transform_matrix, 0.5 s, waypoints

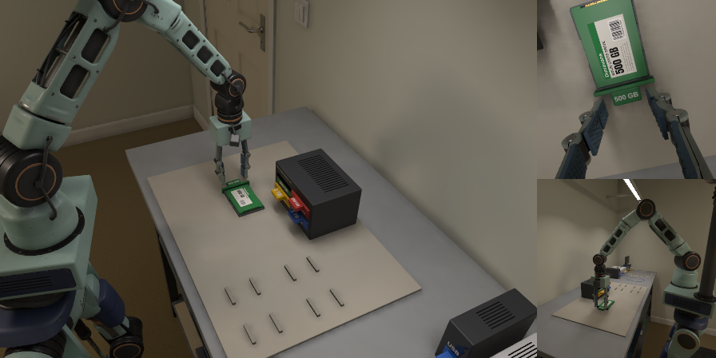R 439 287 52, 0 1 -100, -96 -27 -1, 55. Base. Camera 341 -728 846, 15 77 -62, 98 -19 1
matrix: 0.275 -0.961 0.004 0.439 -0.961 -0.275 0.007 0.287 -0.006 -0.005 -1.000 0.052; gripper: 0.055
base: 0.000 0.000 0.000

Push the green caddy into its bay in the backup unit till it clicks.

matrix: 0.275 -0.962 -0.002 0.439 -0.962 -0.275 0.003 0.286 -0.004 0.001 -1.000 0.034; gripper: 0.049
